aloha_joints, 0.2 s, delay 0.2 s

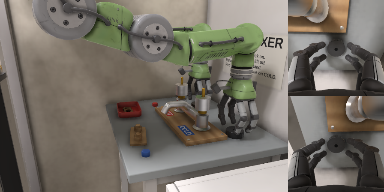R joints -12 24 36 33 143 113 64, 608 -91 37, 0 0 -100, 0 100 0, 52, tips 18 -34 146, 18 34 146, -18 34 147, -18 -34 147. L joints -4 22 39 31 37 -113 -49, 615 165 38, 0 0 -100, 0 100 0, 52, tips 18 34 147, 18 -34 146, -18 -34 147, -18 34 147. Torso joints 735. Base. Camera 178 -641 341, 24 92 -30, 97 -25 -2
[-0.061, 0.384, 0.680, 0.547, 0.645, -1.969, -0.862, 0.41, 0.018, 0.034, 0.147, 0.018, -0.034, 0.146, -0.018, -0.034, 0.147, -0.018, 0.034, 0.147, -0.201, 0.414, 0.621, 0.583, 2.489, 1.981, 1.117, 0.41, 0.018, -0.034, 0.146, 0.018, 0.034, 0.146, -0.018, 0.034, 0.147, -0.018, -0.034, 0.147, 0.735, 0.000, 0.000, 0.000]

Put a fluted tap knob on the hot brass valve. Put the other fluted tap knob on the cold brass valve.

[-0.061, 0.401, 0.620, 0.542, 0.607, -1.896, -0.899, 0.41, 0.018, 0.034, 0.147, 0.018, -0.034, 0.146, -0.018, -0.034, 0.147, -0.018, 0.035, 0.147, -0.201, 0.431, 0.562, 0.579, 2.525, 1.910, 1.154, 0.41, 0.018, -0.034, 0.146, 0.018, 0.034, 0.146, -0.018, 0.034, 0.147, -0.018, -0.035, 0.147, 0.735, 0.000, 0.000, 0.000]
